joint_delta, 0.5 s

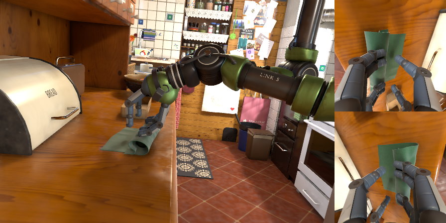R joints -25 -5 105 -40 -44 -136, 555 -87 60, 44 -4 -90, -89 7 -44, 17, tips 0 -19 145, 12 15 146, -12 15 146. L joints -30 -1 101 -36 -41 -140, 563 18 59, 44 -4 -90, 89 -8 44, 18, tips 0 19 146, 12 -18 146, -12 -15 145. Torso joints 741. Base. Camera 487 638 253, 1 -97 -23, -100 -3 9

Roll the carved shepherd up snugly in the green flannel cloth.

R496495421183624796507t500499500i500506502m500508503 L498498420169639812503t500500500i500500500m500494503 B500500500
